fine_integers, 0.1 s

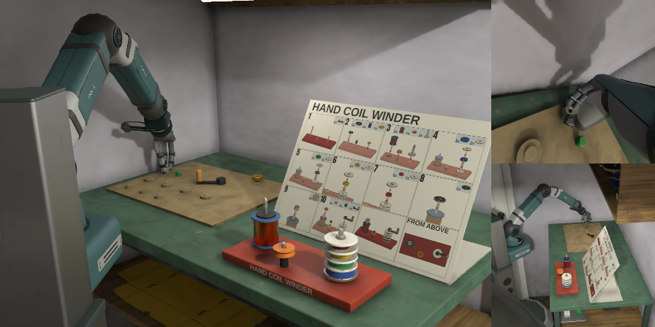R 748 -14 23, 0 0 -100, 100 -5 0, 16, tips 15 30 124, 24 61 125, 6 61 125. Base. Camera -767 -462 495, 95 13 -29, 13 -99 -4
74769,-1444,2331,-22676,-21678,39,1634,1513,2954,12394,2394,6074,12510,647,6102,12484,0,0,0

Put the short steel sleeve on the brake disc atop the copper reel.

74779,-1446,2343,-22679,-21676,42,0,1611,4038,12204,2289,5850,12452,645,5596,12397,-2,-3,0
